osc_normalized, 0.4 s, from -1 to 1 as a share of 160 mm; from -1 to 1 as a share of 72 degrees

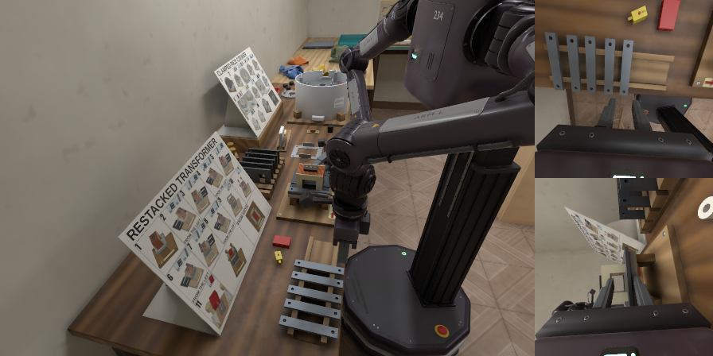R 386 -29 93, 71 70 -10, -3 -10 -99, 35. L 369 310 91, 0 0 -100, -28 -96 0, 28. Base. Camera 514 775 629, 3 -82 -57, -100 0 -6

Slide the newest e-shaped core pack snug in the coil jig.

[-0.016, -0.060, -0.002, 0.000, 0.000, 0.000, 0.37, 0.000, 0.000, 0.000, 0.000, 0.000, 0.000, 0.48, 0.000, 0.000, 0.000]
